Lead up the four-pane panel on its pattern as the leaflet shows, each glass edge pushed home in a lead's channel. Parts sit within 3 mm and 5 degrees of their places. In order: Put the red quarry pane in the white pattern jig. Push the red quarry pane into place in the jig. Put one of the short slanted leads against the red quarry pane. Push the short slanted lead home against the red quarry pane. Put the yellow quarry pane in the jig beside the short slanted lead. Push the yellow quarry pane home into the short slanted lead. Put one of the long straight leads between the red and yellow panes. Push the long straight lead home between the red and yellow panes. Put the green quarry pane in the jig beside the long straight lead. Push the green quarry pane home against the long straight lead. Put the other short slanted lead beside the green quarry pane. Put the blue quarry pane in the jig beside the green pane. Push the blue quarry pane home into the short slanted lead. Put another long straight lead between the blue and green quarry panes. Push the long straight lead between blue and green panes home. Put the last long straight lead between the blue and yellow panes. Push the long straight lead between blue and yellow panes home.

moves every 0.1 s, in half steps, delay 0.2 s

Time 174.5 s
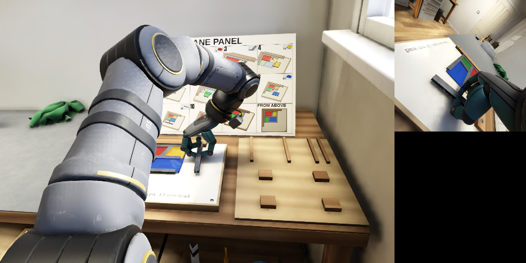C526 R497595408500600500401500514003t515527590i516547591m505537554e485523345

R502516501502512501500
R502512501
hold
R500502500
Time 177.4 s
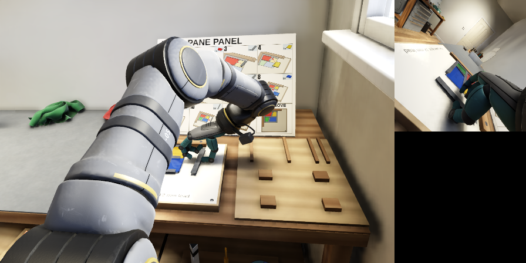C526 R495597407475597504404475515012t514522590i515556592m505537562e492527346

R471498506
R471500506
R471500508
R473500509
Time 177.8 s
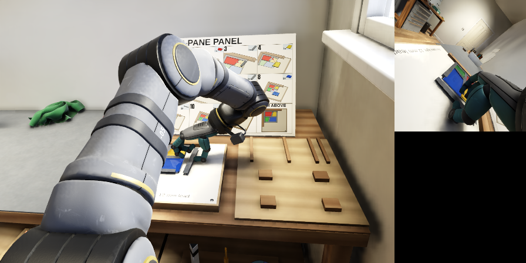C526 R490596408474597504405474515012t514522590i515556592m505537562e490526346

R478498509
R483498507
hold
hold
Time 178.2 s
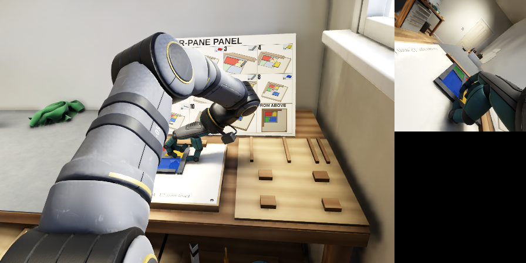C526 R486597409474597504405474515012t514522590i515556592m505537562e487525346

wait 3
Rt501500500
hold
hold
R510500498t499494500i499506500
R517496497t498488501i498511500
R519476494501504498500t498486503i498516504
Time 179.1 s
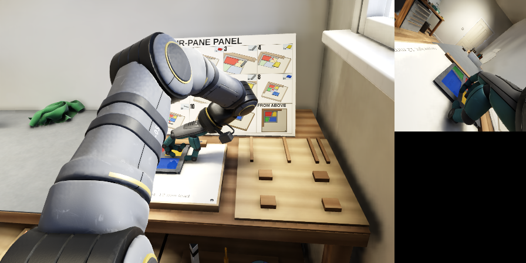C526 R485596410474597504405474515012t515522590i515556592m505537562e487525346

R515450492502512496500t499487506i499514507
R513422482504528491500
R517406470509546487500t500496503
R518404460512558484500t500498502
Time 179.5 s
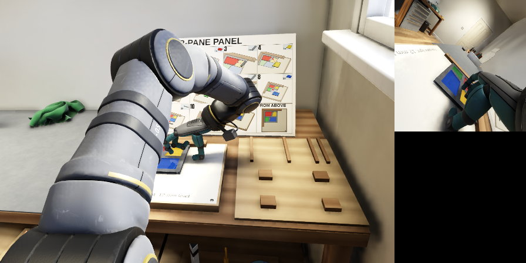C526 R487593409475597505405475517034t513508594i512572596m505537562e487523345

R520410454515566483500
R521424452516566486500
R520434454519566489500
R519446458518558491500
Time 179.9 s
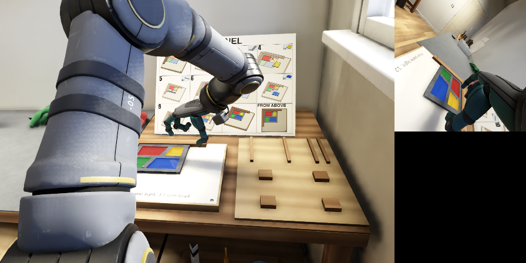C526 R491579404487598517412480543040t513503597i513575599m505537562e481504331

R518456464516550495500
R514468471513540495500
R511476478513530497500
R506486487507518499500
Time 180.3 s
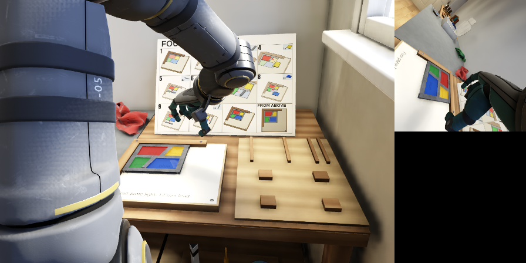C526 R494569398500596529430479568040t513503598i513575599m505537562e479491311

hold
R503498499
hold
hold
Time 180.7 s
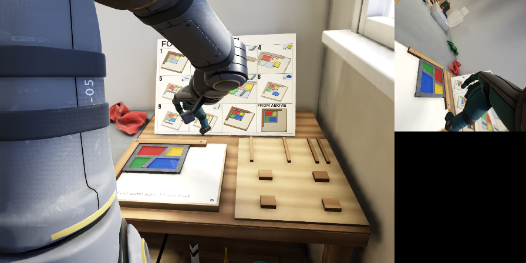C526 R496566395505594534440475576040t513503598i513575599m505537562e480488302

hold
hold
hold
hold
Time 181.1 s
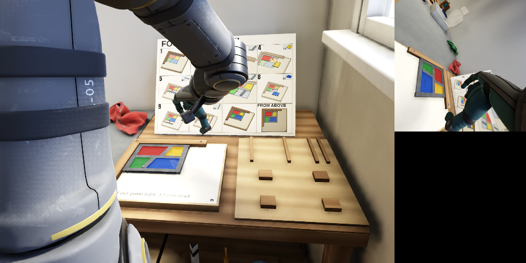C526 R496565395505594534440476576040t513503598i513575599m505537562e480488301

hold
hold
hold
hold
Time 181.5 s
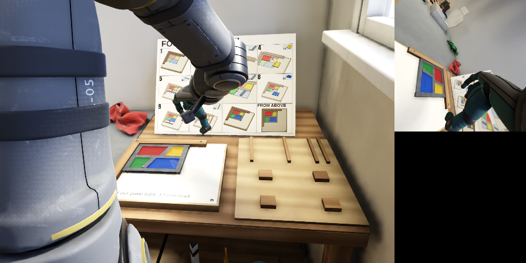C526 R496565395505594534440476576040t513503598i513575599m505537562e480488301

done
